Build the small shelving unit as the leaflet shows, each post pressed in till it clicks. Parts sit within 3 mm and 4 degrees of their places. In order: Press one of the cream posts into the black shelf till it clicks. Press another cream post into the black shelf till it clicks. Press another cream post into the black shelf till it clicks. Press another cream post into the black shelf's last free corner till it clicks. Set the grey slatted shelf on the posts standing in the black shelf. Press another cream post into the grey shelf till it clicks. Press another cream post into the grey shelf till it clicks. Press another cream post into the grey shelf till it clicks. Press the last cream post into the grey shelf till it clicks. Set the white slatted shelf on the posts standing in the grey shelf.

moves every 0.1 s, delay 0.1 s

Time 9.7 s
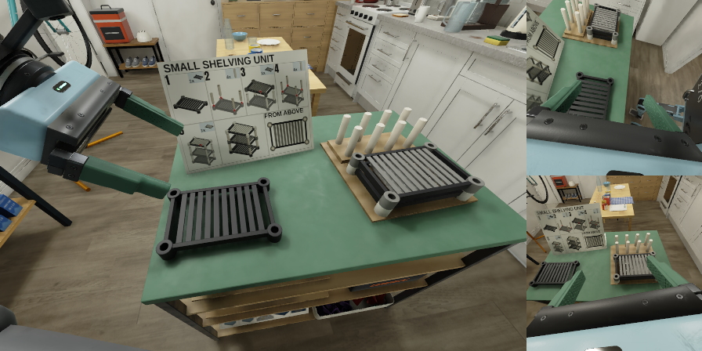C546 R583517293480549585595488529110e642527199 L471543303575565512515501401110e382566285 E508546

hold
B499498505
B497493517
B495486533
B493480547
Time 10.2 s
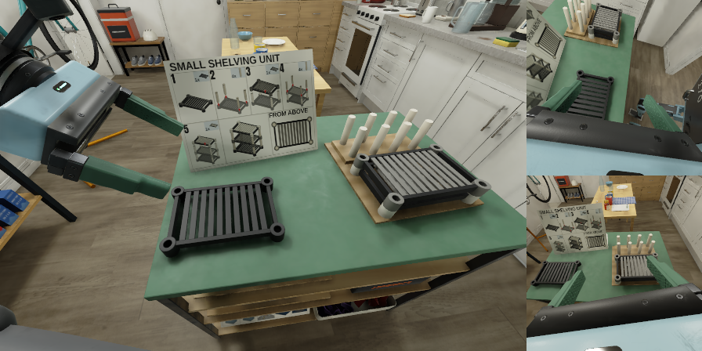C546 R583517293480549585595488529110e642527197 L471543303575565512515501401110e383566286 E508546

B491475558
B490472566
B490472568
B490473566
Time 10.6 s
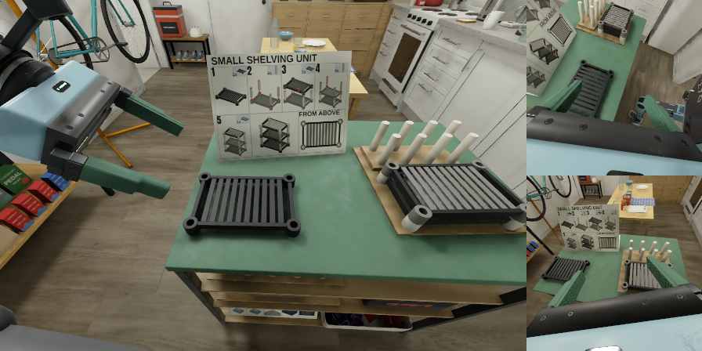C546 R583517293480549585595488529110e641527196 L471543303575565512515501401110e383566289 E508546

B491475559
B493480548
B495486535
B497492519
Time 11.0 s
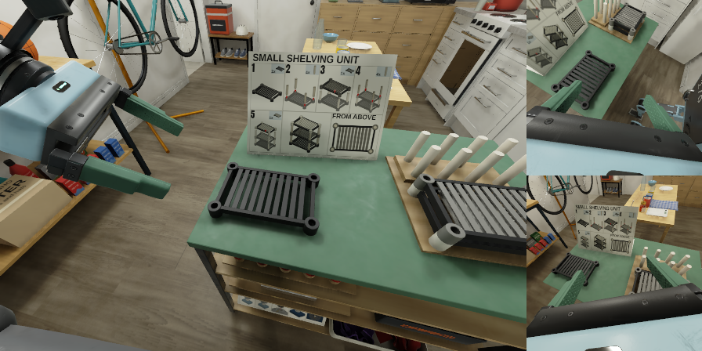C546 R583517293480549585595488529110e641527198 L471543303575565512515501401110e382566287 E508546

hold
hold
hold
hold
